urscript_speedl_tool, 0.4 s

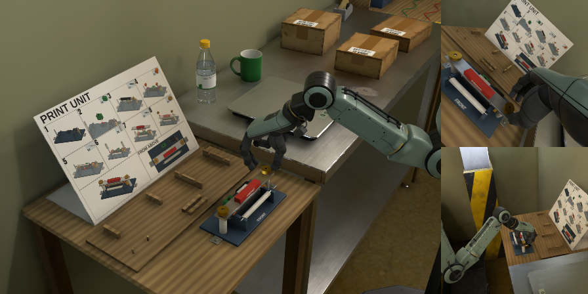R 96 766 1058, 0 100 0, -91 0 41, 34, tips 10 28 148, 31 82 150, 8 82 150, -13 48 80. Base. Camera 813, -1 56 83, 100 2 0

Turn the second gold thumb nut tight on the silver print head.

speedl(in_tool([0.039, 0.047, 0.002, 0.00, 0.00, 0.00]), a=5)
rq_move(191)
set_thumb([0.015, 0.002, 0.001])
set_index([0.000, 0.000, 0.000])
set_middle([0.000, 0.000, 0.000])
set_ring([0.000, 0.000, 0.000])
set_base([0.000, 0.000, 0.000])
